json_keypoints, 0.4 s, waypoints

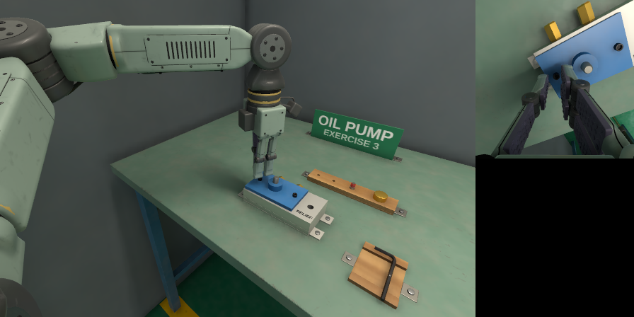R 667 -173 81, 0 0 -100, -86 -50 0, 16. Camera 221 -183 373, 85 12 -52, 13 -99 -1
{"arm": {"points": [667.4, -172.8, 200.7, 682.4, -163.9, 80.7, 651.3, -182.0, 80.8]}}

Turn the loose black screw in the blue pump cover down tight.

{"arm": {"points": [669.0, -172.0, 200.5, 672.0, -154.5, 80.5, 665.5, -189.9, 80.6]}}
